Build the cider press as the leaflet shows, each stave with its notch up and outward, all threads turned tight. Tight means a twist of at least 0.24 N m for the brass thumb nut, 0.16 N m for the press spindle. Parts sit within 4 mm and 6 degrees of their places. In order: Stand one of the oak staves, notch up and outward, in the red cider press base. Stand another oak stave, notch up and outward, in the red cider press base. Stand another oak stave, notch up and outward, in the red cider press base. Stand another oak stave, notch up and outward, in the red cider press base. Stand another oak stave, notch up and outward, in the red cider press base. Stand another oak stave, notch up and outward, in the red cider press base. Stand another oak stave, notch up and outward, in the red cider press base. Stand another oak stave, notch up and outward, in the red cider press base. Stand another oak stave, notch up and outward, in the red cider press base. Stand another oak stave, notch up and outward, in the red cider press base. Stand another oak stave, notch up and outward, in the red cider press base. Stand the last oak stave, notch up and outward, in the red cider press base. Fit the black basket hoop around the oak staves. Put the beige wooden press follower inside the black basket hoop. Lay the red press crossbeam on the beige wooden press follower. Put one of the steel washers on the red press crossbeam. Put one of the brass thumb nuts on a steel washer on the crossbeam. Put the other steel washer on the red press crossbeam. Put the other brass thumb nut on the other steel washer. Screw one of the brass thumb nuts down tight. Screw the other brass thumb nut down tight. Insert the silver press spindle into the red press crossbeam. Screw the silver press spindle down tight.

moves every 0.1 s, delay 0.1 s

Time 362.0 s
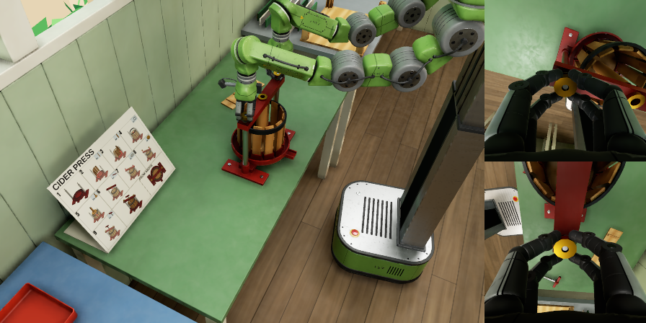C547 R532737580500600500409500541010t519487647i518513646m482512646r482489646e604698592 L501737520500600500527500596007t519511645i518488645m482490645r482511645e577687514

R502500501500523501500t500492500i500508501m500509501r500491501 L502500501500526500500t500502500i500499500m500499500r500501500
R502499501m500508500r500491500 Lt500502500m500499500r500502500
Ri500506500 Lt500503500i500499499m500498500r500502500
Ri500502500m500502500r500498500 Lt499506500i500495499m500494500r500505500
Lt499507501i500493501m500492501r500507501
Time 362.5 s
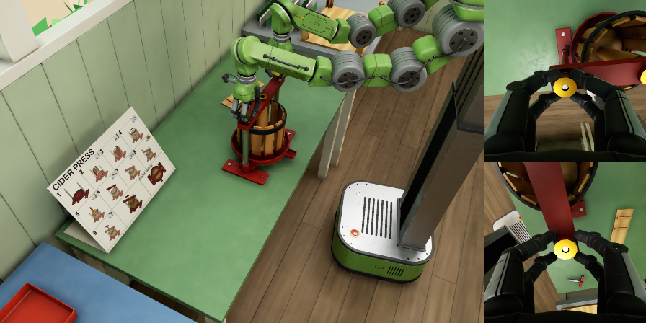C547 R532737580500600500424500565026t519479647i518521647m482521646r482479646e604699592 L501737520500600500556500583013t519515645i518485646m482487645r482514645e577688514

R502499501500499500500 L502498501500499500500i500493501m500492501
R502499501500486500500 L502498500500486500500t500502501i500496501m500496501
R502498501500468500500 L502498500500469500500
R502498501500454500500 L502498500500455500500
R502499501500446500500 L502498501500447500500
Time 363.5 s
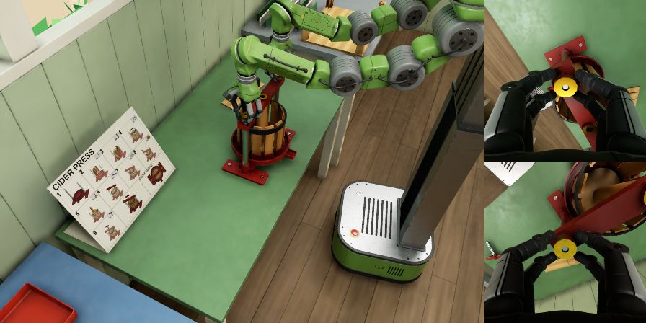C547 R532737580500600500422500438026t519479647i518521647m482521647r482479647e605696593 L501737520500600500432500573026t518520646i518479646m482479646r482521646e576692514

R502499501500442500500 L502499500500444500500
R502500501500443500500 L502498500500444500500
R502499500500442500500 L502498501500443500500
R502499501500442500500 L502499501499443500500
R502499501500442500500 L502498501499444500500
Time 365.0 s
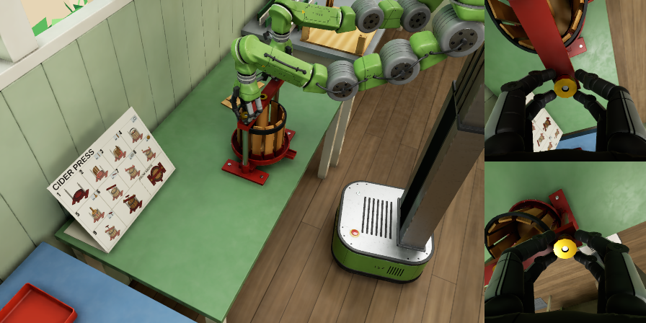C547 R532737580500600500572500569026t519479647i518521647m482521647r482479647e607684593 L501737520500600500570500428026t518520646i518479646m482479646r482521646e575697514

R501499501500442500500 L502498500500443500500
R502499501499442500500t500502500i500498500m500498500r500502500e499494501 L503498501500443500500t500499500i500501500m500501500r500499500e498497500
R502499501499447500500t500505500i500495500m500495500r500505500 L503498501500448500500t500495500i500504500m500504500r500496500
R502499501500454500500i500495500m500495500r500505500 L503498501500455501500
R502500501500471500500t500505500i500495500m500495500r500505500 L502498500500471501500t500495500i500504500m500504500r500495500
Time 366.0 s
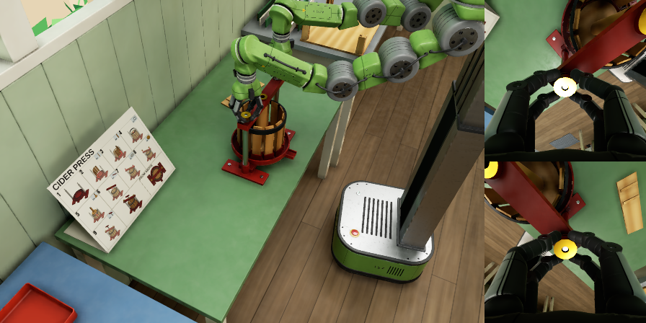C547 R532737580500600500460500592007t519488645i518511645m482511645r482491644e608679593 L501737520500600500593500538010t519513646i518487645m482486646r482512646e575697514

R502498500500514500500i500483492 L503498501500513500500t500486494i500516493m500520491r500482492
R502498500500530500500i500482492m500482492r500516493 L503497501500529500500t499488494
R502498501499543500500t499515493i500480490m500479489r500518491 L503497501500542501500t499490496i500514494m500517493r500485493
R502498501499551500500t499512495i500483492m500482492r500514493 L502497501500549501500t499491496i500514494m500515494r500486494
R502498500500554500500t499510496i500483492m500483492r500516492 L503497501500552500500m500515493
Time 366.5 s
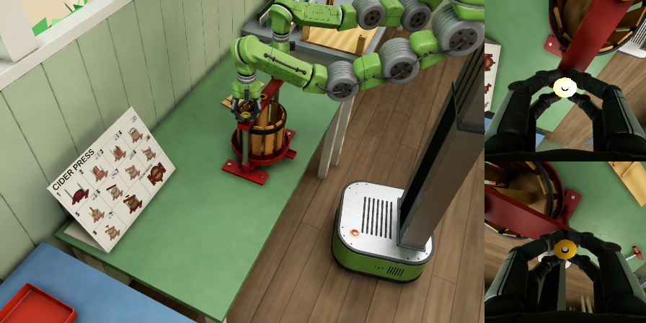C547 R532737580500600500508500600002t520491644i518510645m482509644r482492644e608681593 L501737520500600500600500491006t519511645i518489645m482488645r482511645e575697514

R502498500501554500500m500485493r500515493 L503498501500553500500
R502498501500554500500t499508497i500486494m500487494r500513494 L502498501500552500500t499491496i500513495m500514494r500487494
R502498501500554501500t498505498i500489496m500490496r500510496 L503498501500552500500t499492497i500511496m500513495r500488495
R502498501500554500500t498503499i500493497m500494498r500506498 L503498501500553500500t499493497i500510496m500512495r500489495
R502498501500554500500t498501500i500495499m500496499r500504499 L503498501500553500500i500509496m500511495r500490496
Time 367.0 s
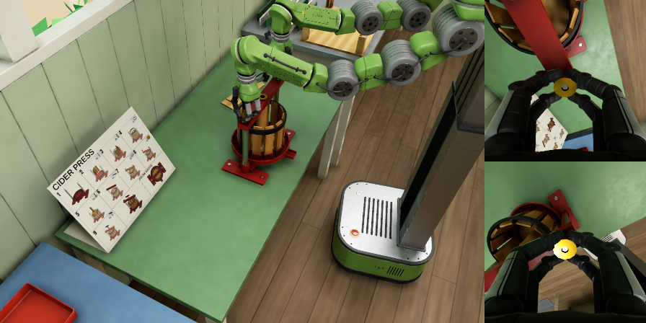C547 R532737580500600500589500547003t520491645i518510645m482509645r482491645e608687593 L501737520500600500549500413006t519511646i518489645m482488645r482511645e575696514

R502499501500555500500t499500500i500497499m500497499r500502499 L503498501500553500500t499495498i500507497m500509496r500492497
R502499501500555500500t499500500i500498500m500498500r500501500 L503498501500553500500i500506498m500508497r500493498
R502499501500554500500t499499500i500499500m500499500r500500501 L503498501500553501500t499496498m500507497
R502499501500554500500m500499500e496502500 L503498501500553501500i500505498r500494497e499500501
R502499501500554500500i500500499m500501500r500499500 L503498501499552500500t499496498i500504498m500506497r500494497
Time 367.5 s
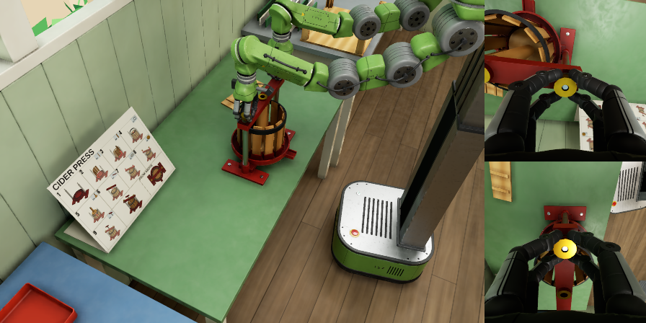C547 R532737580500600500586500449005t520489645i518511646m482510646r482490646e607691593 L501737520500600500454500411007t519512646i518488645m482488645r482512646e576695514

R502500501500554500500t499499501i500501500 L502498501499552500500t499495498i500505498r500493497
R502500501500554500500 L502498501500553500500t499493497i500507497m500509496r500490496
R502499501500554500500r500499500 L503498501500553500500t499490496i500512495m500513494r500486494
R502499501500555500500 L503498501500553500500t499489495i500514494m500515493r500484493
R502499501499555500500t499499500 L503498501500553500500
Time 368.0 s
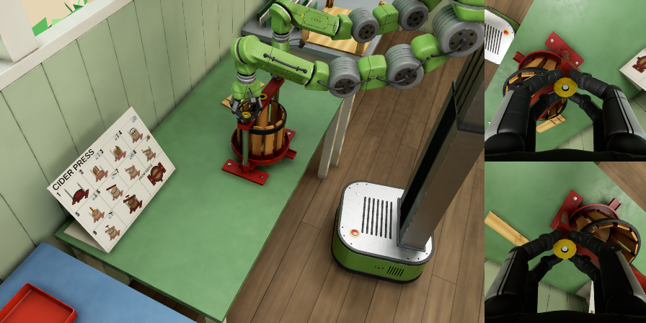C547 R531737580500600500503500400007t519489646i518511646m482511646r482489646e606694593 L501737520500600500401500489007t519512646i518489645m482488645r482512645e576693514

R503499501499554500500 L503498501500552500500i500512495m500513494r500486494
R503500501500554500500r500499500 L503498501500553500500t499491496i500511496m500512495
R503500501500554500500 L503498501500553500500i500510496r500487495
R503499501500554500500 L503498501500553500500
R503499501500554500500 L503498501500552500500t499492496m500511495r500488495
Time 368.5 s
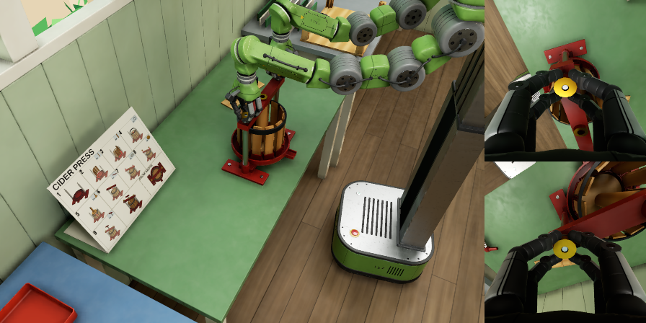C547 R531737580500600500417500444008t519488646i518512646m482512646r482489645e605697593 L501737520500600500435500576006t519511646i518489645m482488645r482511645e577691514

R503499501500555500500r500500501e498500500 L503498501500552500500i500509496r500489495e498499500
R503499501500555500500t499501500i500499500m500499500r500501500 L503498501500553500500t499493497m500510496r500490496
R503499501500554500500 L503498501500553500500t500494498i500508497m500509497r500491497
R503499501500549501500t499499500i500501500m500501500r500499500 L503498501500548500500t500498499i500504499m500504499r500496499
R502500500500543501500t500495500i500505500m500505500r500495500 L502498501500542500500t500501500i500501500m500500499r500501500
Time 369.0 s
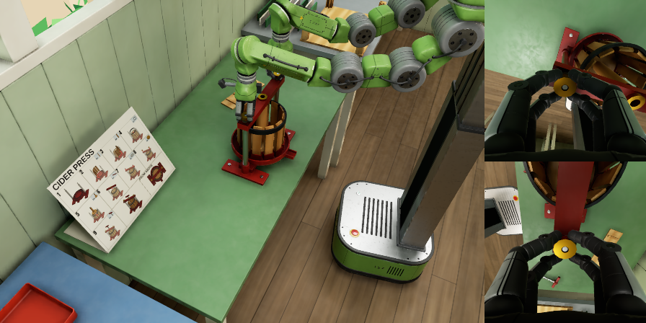C547 R531737580500600500408500540008t519488646i518512646m482512646r482489646e604698592 L501737520500600500526500596007t519511646i518488645m482488646r482511645e577689514

R502499500500528500500t500492501i500509501m500508501r500491501 L502498501500527500500i500499500m500499500r500501500
R502499501500511500500t500492501i500509501m500509501r500491501 L502498501500511500500t500502500i500499500m500499500r500502500
R502499501i500508501m500507501r500492501 L502499500t500503500i500499499m500498500r500502500
Ri500503500r500497500 Lt500505500i500497499m500496500r500505500
Rm500501500r500499500 Lt499506500i500494500m500493500r500506500
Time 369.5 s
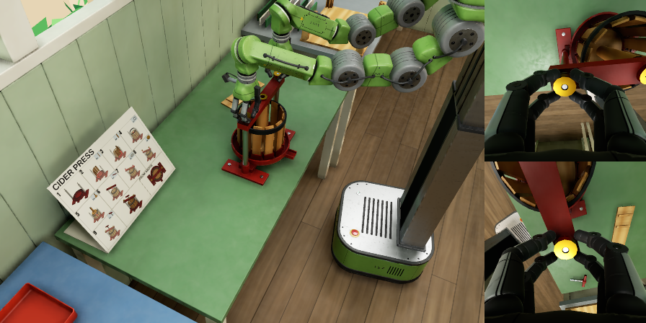C547 R532737580500600500427500568026t519479647i518521647m482521647r482479647e604699592 L501737520500600500556500583013t519514646i518485646m482485646r482514646e578687514

Ri500499500 Lt499505501i500493501m500495501
Rm500499500 Li500496501r500504501
R502499501500493500500 L502499501500493500500t500502501
R502499501500477500500 L502499501500477500500
R502499501500461500500 L502499500500461500500
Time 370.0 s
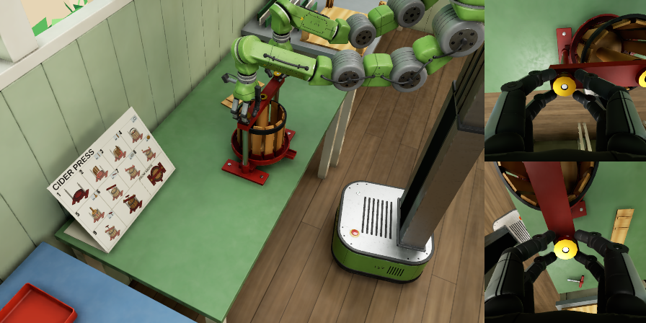C547 R532737580500600500421500562026t519479647i518521647m482521647r482479647e604699592 L501737520500600500549500587025t518520647i518479646m482479647r482520647e578687514

R502499501500450500500 L502499500500451500500
R502498501499444500500 L501498501500446500500
R502499501500443500500 L502498501500444500500
R502499501500442500500 L502499501500443501500
R502499501500442500500 L502499501500443501500
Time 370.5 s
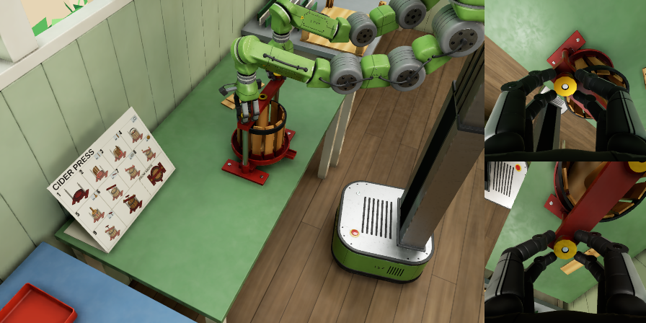C547 R531737580500600500405500470026t519479647i518521647m482521647r482479647e605698593 L501737520500600500457500590026t518521647i518479646m482479647r482520647e577690514

R502499501500442500500 L502498501500444500500
R502499501500443500500 L502498501500444500500
R502499501500443500500 L502499500500443500500
R502498501500442500500 L502499501500443500500
R502499501500442500500 L502499500500443500500
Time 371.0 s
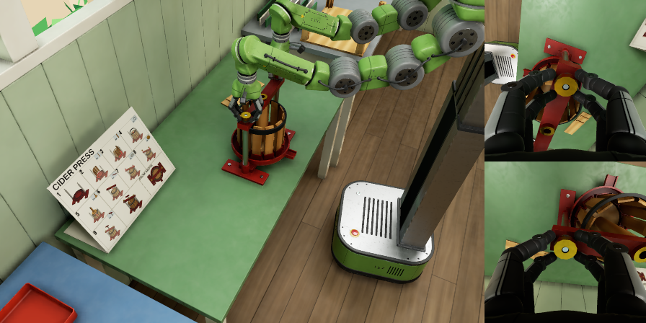C547 R532737580500600500481500402026t519479647i518521647m482521647r482479647e605695593 L501737520500600500400500507026t518521647i518479646m482479647r482520647e576693514

R502499500500442500500 L502499501500444500500
R502499500500442500500e499496500 L502498501500444500500e497499501
R502499501500443500500 L502498501500444500500
R502499501500443500500 L502499500500443500500
R502499501500442500500 L502499500500443500500
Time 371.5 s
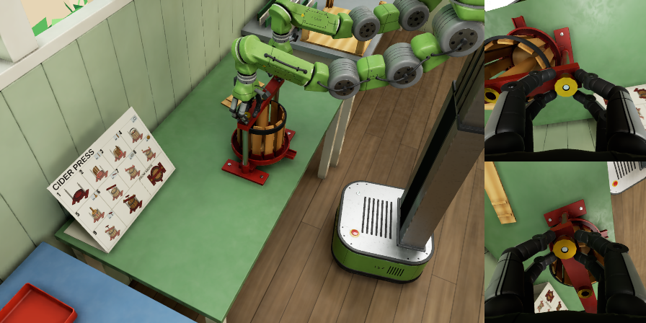C547 R532737580500600500577500437026t519479647i518521647m482521647r482479647e606692593 L501737520500600500444500417026t518521647i518479646m482479647r482520647e576695514

R501499501499442500500 L502499500500444500500
R501499501500442500500 L502499501500444500500
R502499501500443501500 L502498501500444500500
R502499500500443501500 L502498501500443500500
R502499501500442500500 L502498500500443500500
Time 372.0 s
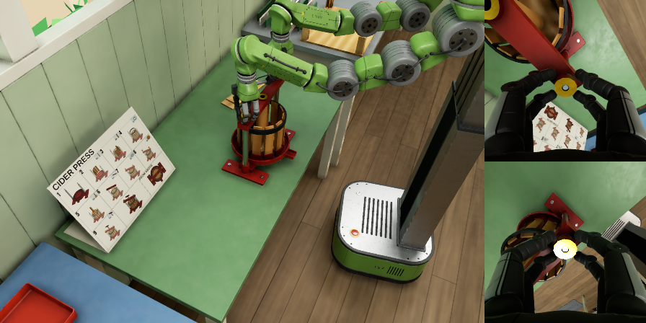C547 R532737580500600500593500538026t519479647i518521647m482521647r482479647e607688593 L501737520500600500544500410026t518521647i518479646m482479647r482520647e575696514

R502499501500442500500 L502498500500444500500
R502499501499442500500 L503499500500443500500
R502499501500443500500 L502499501500443500500
R502499501500445500500t500505500i500495500m500495500r500504500 L502498501500446500500t500495500i500504500m500505500r500495500
R502499501500450500500t500506500m500494500r500505500 L502498501500451501500
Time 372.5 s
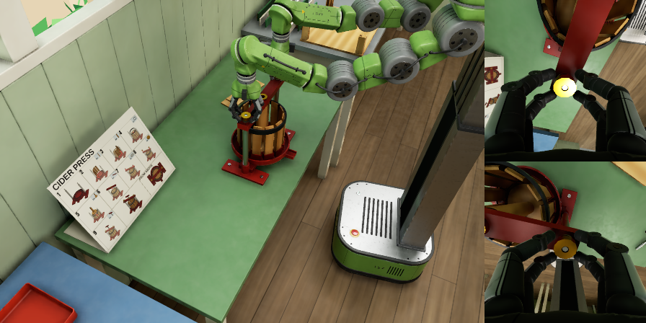C547 R532737580500600500511500599026t519479647i518521647m482521647r482479647e608683593 L501737520501600500600499494026t518521647i518479646m482480647r482520647e575697514

R502499501500461500500t500506500i500494500r500505500 L503499500500462501500t500495500i500504500m500505500r500495500
R502499501500479500500t500504500i500496500m500496500r500505500 L503498500500480500500t500496500i500504500m500504500r500496500
Rt500506498i500492497m500492497r500507498 Lt500499500i500502500m500501500r500499500
Rt500511495i500484493m500483493r500515494 Lt500493497i500508497m500510496r500491496
Rt500508496i500488495m500488495r500510496 L502499501t500486494i500519492m500521491r500480491
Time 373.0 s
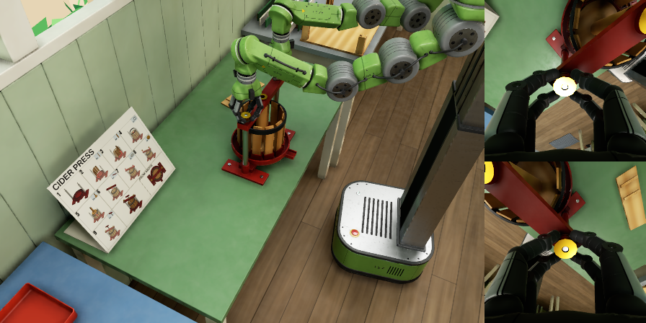C547 R532737580500600501466500594011t519486647i518513646m482513646r482487646e608680593 L501737520500600500593500538014t518515647i518484646m482485647r482515647e575697514

Ri500491496m500491496r500506497 Li500517493m500519491r500482492
Rt499506497i500493497m500492497r500505498 Lt500489495i500513495m500516493r500486494
R502499500500507501500 L502497501500506500500i500511496r500488495
R502499500500522501500t499507497i500492496m500491496r500506497 L502497501500521500500t499492496i500509496m500512495r500491496
R502498500499537500500t500509497i500490496m500489495r500508497 L502498501500536501500t499492497r500490496
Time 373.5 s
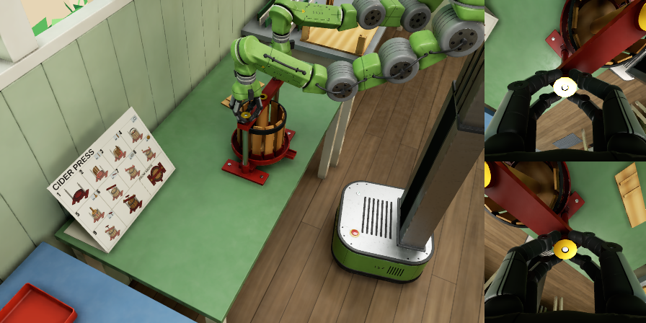C547 R532737580500600501474499596009t519487646i518512645m482512646r482489645e608681593 L501737520501600500595499531008t519512645i518488645m482488646r482510645e575697514

R502498501499547500500t500511495i500486494m500485493r500512495 L502498501500546501500i500511495m500513494r500489495
R502498501500552500500t500514494i500482492m500481491r500515493 L503498501500551500500t499490496i500512495m500514494r500486494
R502498501500554500500t499513494m500482491 L503498501500553500500
R502498501500555500500t499512494i500484493m500484492r500513494 L503498501500553500500t499491496i500511495r500488495
R502498501500555500500t499510495i500486494m500486493r500511495 L503498501500553500500i500510496m500512495
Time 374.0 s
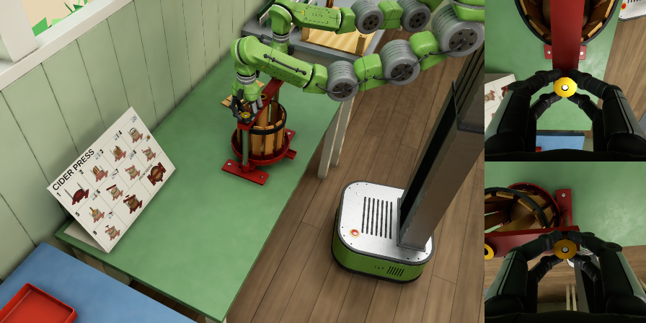C547 R532738580500600500560500580007t519488646i518511645m482511645r482490644e608685593 L501737519500600500584500446007t519512646i518488645m482488646r482510645e575697514

R502498501500554500500i500488494m500487494r500510495 L503498502500552500500t499493497r500490496
R502498501500554500500m500486494 L503498502500552500500i500509496m500511495
R502498501500554500500t499512495i500485494m500484493r500512495 L503498501500553500500
R502498501500554500500t499514493i500483492m500482491r500515493 L503498501500553501500i500509497m500511496r500490496
R502498501500554500500i500482492 L503498501500552501500
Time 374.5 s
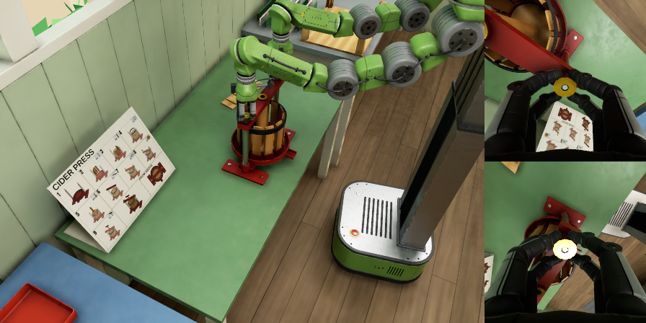C547 R532738580500600500600500492007t519488646i518511645m482511645r482490644e607690593 L501737520500600500502500400008t519512646i518488645m482488646r482511645e575695514

R502498501500555500500i500483492 L503498501500553500500
R502498501500554500500t499514494 L503498501499553500500
R502498501500554500500 L503498501500553500500t499494498i500507497m500509496r500492497
R502498501500554500500 L503498501500552500500m500508496
R503498501500555500500 L503498501500552500500t499495498i500505498m500507497r500493497
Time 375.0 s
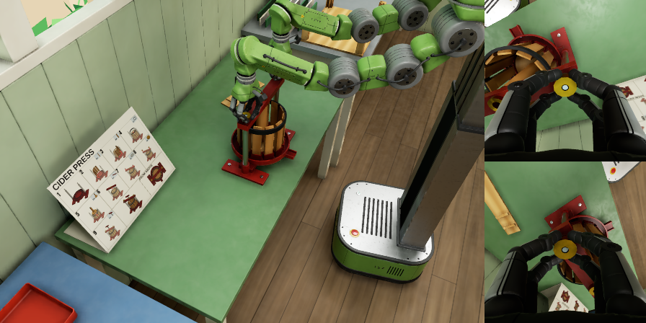C547 R531738580500600500546500411007t519488646i518511645m482511645r482490644e606694593 L501737520500600500418500443008t519512646i518488645m482488646r482511645e576694514

R503498501500555500500t499513494i500485493m500484492r500513494 L503498501500553500500t499496498i500504499m500506498r500494498
R503498501500554500500 L503498501500553501500i500503499m500505498r500495498
R503498501500554500500t499511495i500486494m500485493r500512495 L503498501500553501500
R503498501500554500500i500487494 L503498500500553500500i500505498m500506497
R503498501500554500500r500511495 L503498500500553500500t500494498i500507497m500508497r500493497
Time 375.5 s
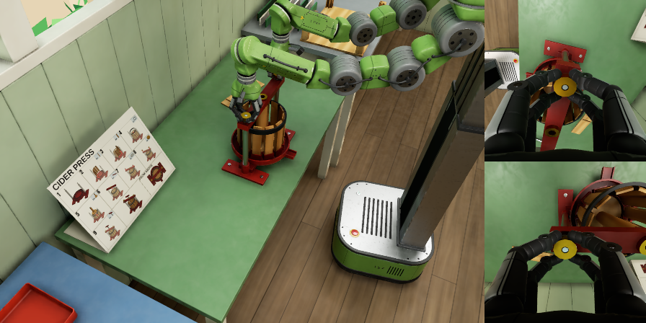C547 R531738580500600500449500414007t519488646i518511645m482511645r482490644e605697593 L501737520500600500407500537009t519512646i518487645m482488646r482511645e577691514

R503498501499554500500m500486494 L503498501500552500500t500494497i500508497m500509496r500491496
R503498500500555500500 L503498501500552501500t500493497i500508497m500510496r500490496
R503498500500554500500e497498499 L503498501500553501500e497504500
R503498500500554500500 L502498500500553500500t499493497i501510496m501511496
R502498500500554501500 L502498500500553500500
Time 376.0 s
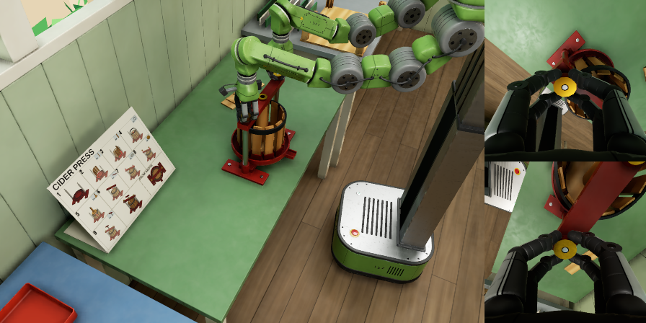C547 R531738580500600500400500497007t519488646i518511645m482512645r482490644e604699592 L501737520500600500479500598008t519511646i518487645m482488646r482510645e577690514

R502498500500552501500t500507497i500492497m500491496r500507497 L502498501500551500500t499496499i500506498m500507498r500494498
R502498500500547500500t500501500i500499500m500498500r500501500 L502498501500546500500t500499500i500501500m500501500r500499500
R502498500499537500500t500499500i500501500m500501500r500499500 L502498501500535500500t500501500i500499500m500499500r500501500
R502498500500519500500t500499500i500501500m500501500r500499500 L502498501500518500500t500502500i500499500m500499500r500501500
R502499500500506500500t500498499i500502499m500502499r500498499 L502499501t500503499i500499499m500498499r500502499
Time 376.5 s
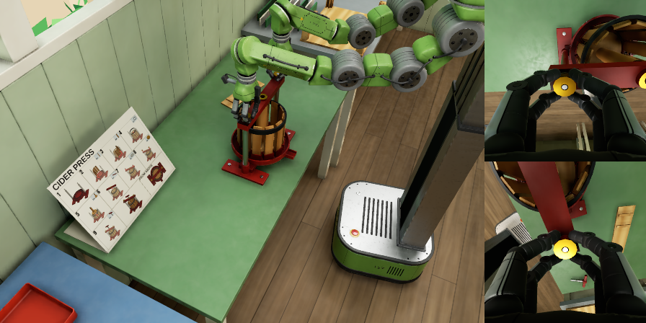C547 R532738580500600500430500571011t519486646i518513646m482514646r482488645e604700592 L501737520500600500554500584011t519512646i518485646m482487646r482512646e577687514

Rt500498500i500502500r500497500 Li500498499m500497499r500502499
R502499501t500495500i500506500m500505500r500493501 Lt500506500i500495500m500494500r500507500
Rt499495501i500507501m500506501r500491502 Li500493501m500492500r500507501
Ri500505501m500506501 Lt499505501i500495501m500495500
Rm500503501r500497501 Li500499501m500498500r500503501
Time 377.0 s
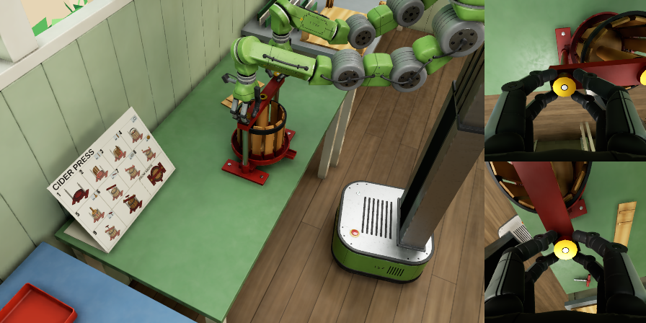C547 R531738580500600500431500572022t519481646i518519646m482519646r482481646e604700592 L501737520500600500555500583023t519519646i518479646m482480646r482518645e577686514

Rt500499500 L501499500m500500501
Rt500499500i500501500 Lr500501501
hold
L502499501
R502499501500498500500 L502499501500499501500
R502499501500485500500 L502499501500486501500
